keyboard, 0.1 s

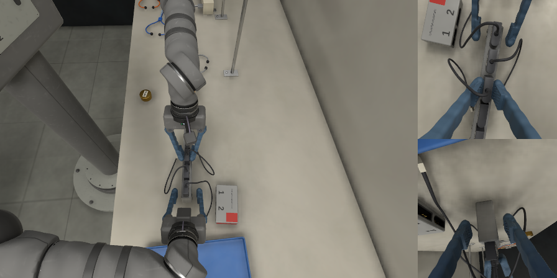R -35 654 155, -1 68 74, -100 0 -2, 54. L -38 601 260, 0 95 -30, -100 0 -2, 13. Camera 1499, 4 89 46, 100 -4 0

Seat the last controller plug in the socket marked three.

R> x40 L> x13
